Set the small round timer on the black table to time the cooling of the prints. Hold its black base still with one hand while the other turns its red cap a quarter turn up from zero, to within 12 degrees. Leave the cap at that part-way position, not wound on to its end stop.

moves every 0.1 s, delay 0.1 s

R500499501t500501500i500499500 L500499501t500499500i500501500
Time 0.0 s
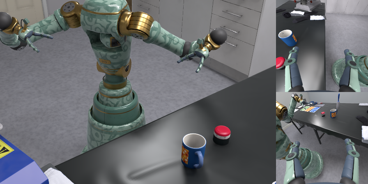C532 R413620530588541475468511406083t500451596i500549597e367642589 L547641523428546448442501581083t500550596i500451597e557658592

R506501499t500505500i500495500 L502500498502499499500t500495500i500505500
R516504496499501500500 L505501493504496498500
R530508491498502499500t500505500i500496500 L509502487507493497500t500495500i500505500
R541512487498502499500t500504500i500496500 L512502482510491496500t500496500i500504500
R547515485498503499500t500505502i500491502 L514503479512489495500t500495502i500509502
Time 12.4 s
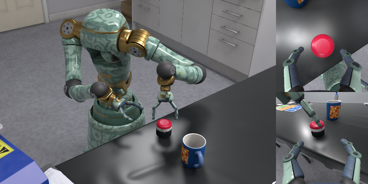C532 R497677498583531453451500413072t500459597i500541597e428690564 L524679490498591459400500503071t500541596i500459597e561666552

L499511498
L499506499t500495500
L500502499i500504500
L500500500i500504500
Lt500499500
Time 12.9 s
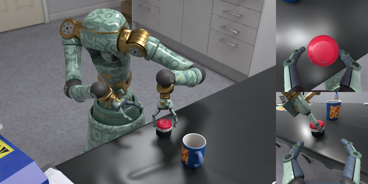C532 R497677498583531453451500413072t500459597i500541597e428690564 L524684489499591460400501503061t500536596i500464597e561666553

Lt500498500i500504500
Lt500497500i500504500
Lt500497500i500504500
Lt500497500i500504500
Lt500494500i500509499
Lt500478497i500532491
Lt500464489i500547476
Lt500461484i500549469
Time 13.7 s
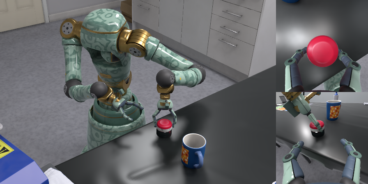C532 R497677498583531453451500413072t500459597i500541597e428690564 L524684489499591460400501503051t500533596i500471597e561666553

L500495502500503500500t500459482i500549467
L499490502500506500500
L495484501500511500500
L491480501500515500500i500549466
L485486501500516500500
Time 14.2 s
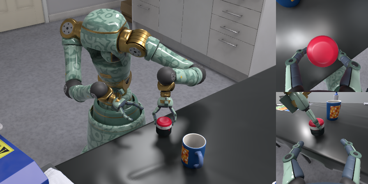C532 R497677498583531453451500413072t500459597i500541597e428690564 L522679489494592460401500515050t500532596i500471597e561664551

L480495501500516500500
L482499501499512500500
L489500502499507500500
L494499502500504500500
L497499501500502500500
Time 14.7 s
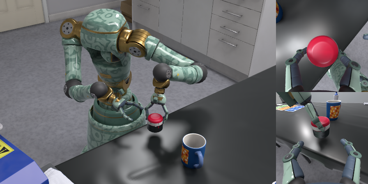C532 R497677498583531453451500413072t500459597i500541597e428690564 L515678489486591462407501536050t500532596i500471597e561661548

hold
hold
hold
R504503498 L500502501
R509508495500501500500 L500506501
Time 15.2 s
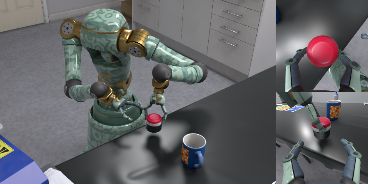C532 R498678497583531453451500413072t500459597i500541597e428690564 L514678489486591462407501537050t500532596i500471597e561662548

R515513493e505493493 L500508502e501500503
R518516491e505490490 L499509502
R519517489e508488489 L499508501
R519516490e509487488 L500506501
R518512491e509486487 L500504501
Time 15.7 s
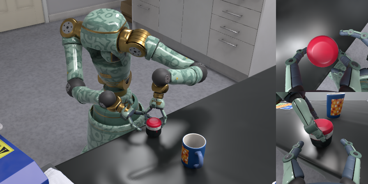C532 R508687492582531453450500413072t500459597i500541597e432685559 L514683489485591462407501537050t500532596i500471597e561662549

R515509492t500505500i500495500e509486488 L500502501
R511506494e509489492 L500500502
R507503497t500505500
Ri500495500
Rt500499500i500495500
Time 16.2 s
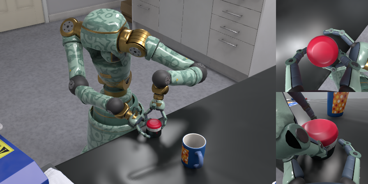C532 R513690488582531452450500413062t500463597i500536597e436681556 L514684489486591462407501537050t500532596i500471597e561663550

Rt500497500
R500499501t500497500i500495500
Ri500495500
Ri500495500
Ri500495500
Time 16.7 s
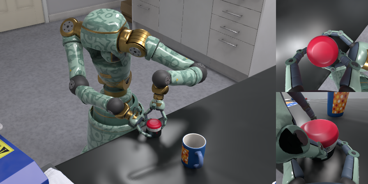C532 R513690488582531452450500413058t500460597i500529597e436681556 L514684489486591462407501537050t500532596i500471597e561663550

Ri500495500
Rt500507500i500495499
Rt500520499i500477494
Rt500534493i500461481
Rt500542485i500453466 L500499501500502500500
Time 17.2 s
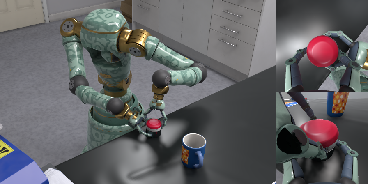C532 R513690488582531453450500413051t500465596i500526596e436681556 L514684489485591462407500537050t500532596i500471597e561663550

Rt500540486 L500499501500506500500
Rt500542484i500452464 L500499501500511500500
Rt500541484 L500499501500515500500
L500499500499518500500
L500499500499520500500
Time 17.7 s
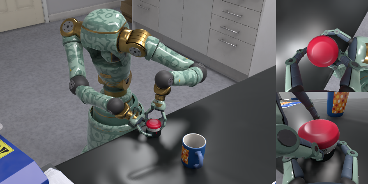C532 R513690488582531452450500413050t500466596i500526596e436681556 L514684489477591466417500556050t500532596i500471597e561664551

L500499501500520500500
L500499501500520500500
L500499500500520500500
L500499500500520500500
L500499501500520500500
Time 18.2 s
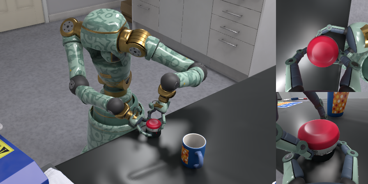C532 R513690488582531452450500414050t500466596i500526596e436681556 L514684488466591477443500582050t500532596i500471597e561662549

L500499501499520500500
L500499501499519500500
L500499501500519499500
L500499501500520499500
L500499500500520500500
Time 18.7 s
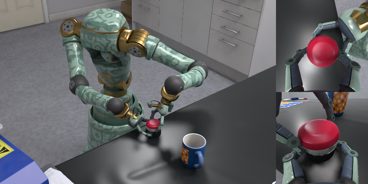C532 R513690488582531452450500413050t500466596i500526596e436681556 L514684488461591490476501597050t500532596i500471597e561659546

L500499500500520500500
L500499501500520500500
L499499501500520500500
L499499501499520500500e500481490
L500499501499519500500
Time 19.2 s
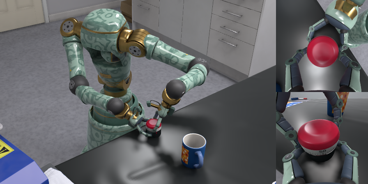C532 R513690488582531452450500414050t500466596i500526596e436681556 L514684488459591505513500599050t500532596i500471597e561652542

L500499501500519500500
L499499501500517500500
L500499502500513500500
L500499502499508500500
hold
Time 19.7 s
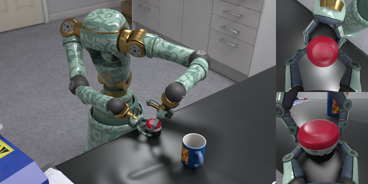C532 R513690488582531452450500414050t500466596i500527596e436681556 L514684488462591515539501592050t500532596i500471597e560643537

L500499502500501500500
hold
hold
Rt500525496i500466487 Lt500475494i500534488
Rt500502500i500496500 Lt500498500i500504500
Rt500498500i500502500 Lt500502500i500498500
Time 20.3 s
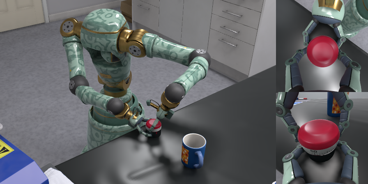C532 R513690488582531452450500413051t500466596i500528596e436681556 L514684488462591516539500592051t500532596i500470597e560642537

Rt500496500i500503500 Lt500504500i500496500
Rt500494500i500508500 Lt500505500i500494500
Ri500509500 Li500494500
Rt500500501i500506500 Lt500501500i500496500
Rt500503500i500502500 Li500499500
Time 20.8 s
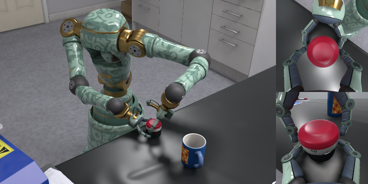C532 R513690488582531452450500413066t500459596i500537597e436681556 L514684488462591516539500592063t500538596i500464597e560642537

R497498503t500496500i500509500 L501496502t500506500i500491500
R492495506t500489500i500513500 L503491501t500511501i500487500
R486491510 L504485501
R479488513t500494500i500506500 L505479500t500507500
R476485514 L506474500
